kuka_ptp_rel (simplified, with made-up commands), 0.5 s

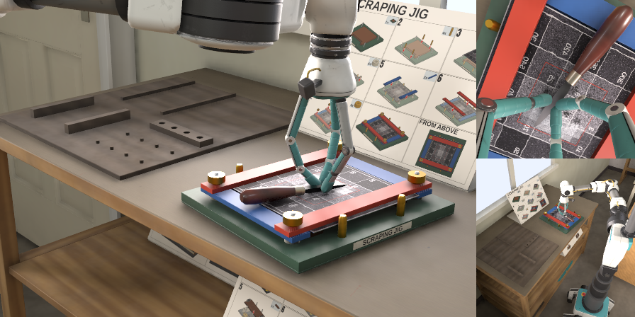R joints 72 82 -79 107 86 -84 -40, 462 -524 50, -3 2 -100, 44 90 0, 5, tips 0 -12 199, 2 5 198, -7 5 198. Torso joints 374. Base. Camera -529 -984 508, 80 49 -36, 52 -85 0

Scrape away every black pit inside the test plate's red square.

PTP_REL {A1 -0.37, A2 0.32, A3 0.31, A4 -0.07, A5 0.12, A6 0.19, A7 1.36}
GRIP(0.0)
SET_base({forward 0.2, left -0.3, turn_left 0.05})
